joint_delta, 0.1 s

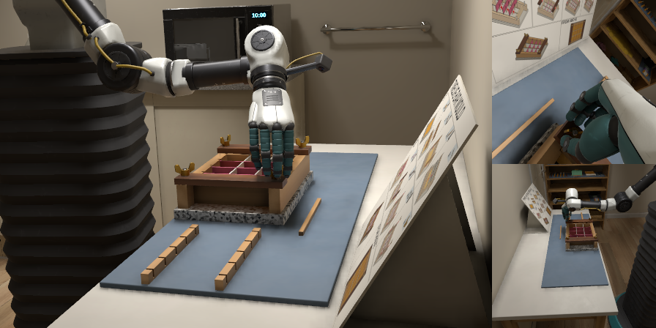R joints 32 15 62 -23 -86 76, 527 -462 108, 0 0 -100, 13 -99 0, 20, tips 15 29 124, 21 64 126, 4 64 125, -13 65 122, -27 67 110. Torso joints 454. Base. Camera 585 -1545 387, -11 96 -24, 99 10 -4

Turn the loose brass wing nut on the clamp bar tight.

R500501511501490495506t500494500i500506500m500506500r500505500l500506500 B500500500
